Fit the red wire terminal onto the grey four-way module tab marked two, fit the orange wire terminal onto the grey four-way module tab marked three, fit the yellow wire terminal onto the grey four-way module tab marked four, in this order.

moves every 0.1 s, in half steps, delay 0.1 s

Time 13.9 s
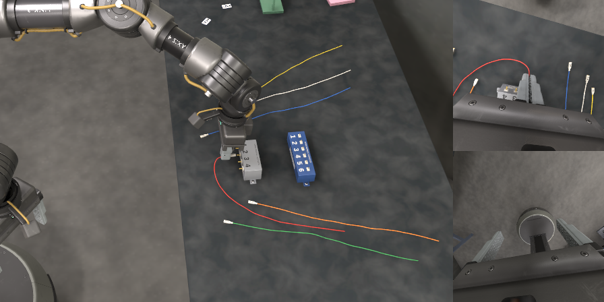C550 R412763411500600500449500414110e361657388 L505799493490599499488500599003e455711513

L510500500
L510500500
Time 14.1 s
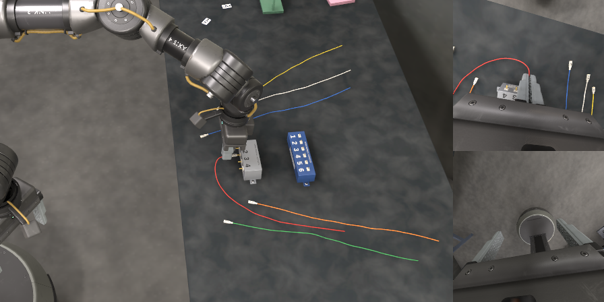C550 R412763411500600500449500414110e361657388 L506799493490599499488500599003e455712512

L513500501
L516500502
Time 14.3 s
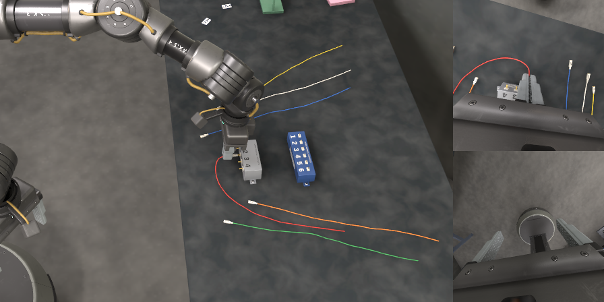C550 R411763411500600500449500414110e361657388 L507799493489599499488500599003e455712511

L518500502
L521500503e502510484
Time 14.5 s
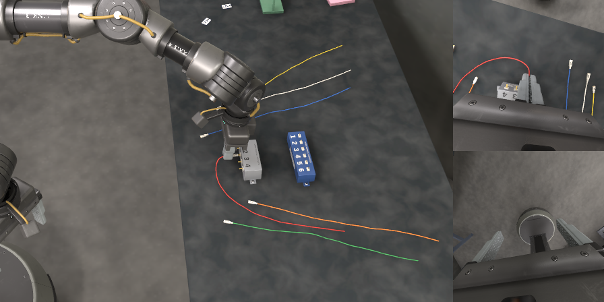C550 R411763411500600500449500414110e361657388 L507799493488599499488500599003e455713509

L521500503e499512484
L518500502e499508488
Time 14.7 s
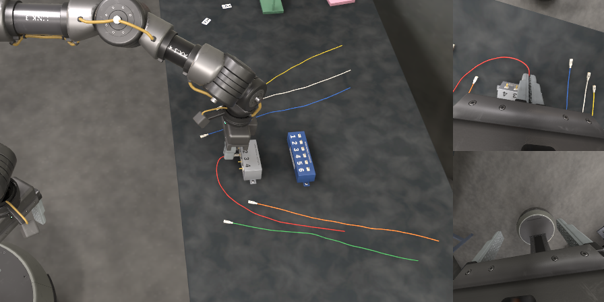C550 R411763411500600500449500414110e361657388 L508799493488599499488500599003e455714507

L514500503e500500500
L508502502e503494515
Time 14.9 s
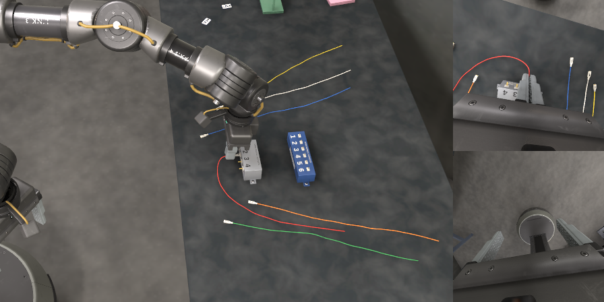C550 R411763411500600500449500414110e361657388 L508799493488599499488500599003e455715506

L503500501e502488525
L500500500e504492524
